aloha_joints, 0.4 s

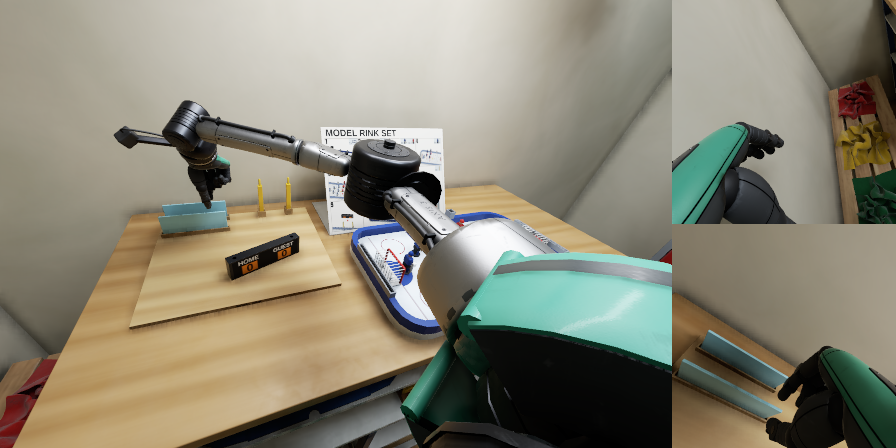R joints 99 35 -88 66 56 -77 66, 698 -255 118, 0 0 -100, 86 -51 0, 11, tips 15 28 125, 15 65 125, 6 43 74, -10 40 66, -21 39 60. L joints -35 61 86 127 89 -97 7, 314 463 233, 0 0 -100, -100 0 0, 96, tips 15 12 123, 21 -106 124, 4 -106 125, -13 -107 122, -28 -104 102. Torso joints 231. Base. Head -46 29. Camera 126 -65 440, 54 -63 -56, -71 -70 10
[-0.608, 1.059, 1.502, 2.210, 1.553, -1.691, 0.128, 1.00, 0.015, 0.012, 0.123, 0.021, -0.106, 0.124, 0.004, -0.106, 0.125, -0.013, -0.107, 0.122, -0.028, -0.104, 0.102, 1.733, 0.603, -1.530, 1.160, 0.982, -1.343, 1.149, 0.11, 0.015, 0.028, 0.125, 0.015, 0.065, 0.125, 0.006, 0.043, 0.074, -0.010, 0.040, 0.066, -0.021, 0.039, 0.060, 0.231, 0.000, 0.000, 0.000, -0.799, 0.501]

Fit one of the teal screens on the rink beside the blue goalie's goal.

[-0.608, 1.058, 1.503, 2.211, 1.554, -1.692, 0.130, 1.00, 0.015, 0.012, 0.123, 0.021, -0.106, 0.124, 0.004, -0.106, 0.125, -0.013, -0.107, 0.122, -0.028, -0.104, 0.102, 1.687, 0.387, -1.531, 0.866, 0.946, -1.281, 1.151, 0.12, 0.015, 0.029, 0.124, 0.015, 0.065, 0.125, 0.006, 0.043, 0.075, -0.010, 0.040, 0.066, -0.021, 0.039, 0.060, 0.231, 0.000, 0.000, 0.000, -0.796, 0.500]
